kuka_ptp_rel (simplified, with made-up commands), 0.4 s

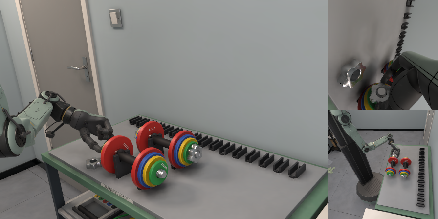R joints -82 7 85 -59 -100 11, 325 321 82, 42 -77 -48, 79 57 -22, 32, tips 11 17 148, 21 82 149, 8 54 75, -14 52 67. Torso joints 767. Base. Camera 387 -696 554, 13 93 -33, 98 -17 -8

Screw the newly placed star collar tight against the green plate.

PTP_REL {A1 -0.10, A2 -0.04, A3 0.05, A4 -0.04, A5 -0.07, A6 0.06}
GRIP(21.7)
SET_thumb({thumb_x -1.1, thumb_y -1.5, thumb_z 0.0})
SET_index({index_x 0.1, index_y 2.5, index_z -0.8})
